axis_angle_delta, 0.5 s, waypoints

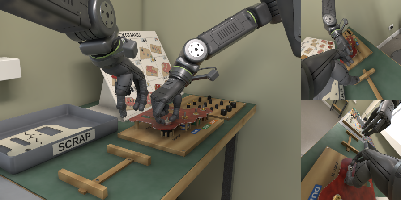R 434 40 31, -1 6 -100, -9 99 6, 9, tips 14 24 90, 15 55 91, 6 36 56, -8 34 51, -18 33 46. L 384 177 108, 0 0 -100, -38 92 0, 40, tips 13 -13 104, 20 -66 105, 6 -65 105, -8 -34 56, -18 -33 50. Base. Camera -68 461 273, 78 -57 -26, -59 -81 1

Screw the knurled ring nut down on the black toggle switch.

right position: 0.0 0.1 -0.2; rotation: 0.02 0.01 1.00 53.6; gripper: 0.8; thumb: 0.1 0.1 0.0; index: -0.1 0.0 0.1; middle: 0.0 0.0 0.6; ring: 0.0 0.0 0.4; little: 0.0 -0.1 0.4
left position: 0.0 0.1 0.0; gripper: 3.9; thumb: 0.0 0.0 0.0; index: 0.0 0.1 0.0; middle: 0.0 -0.1 0.0; ring: -0.1 0.0 0.0; little: 0.0 0.0 0.0
base: 0.0 0.0 0.0
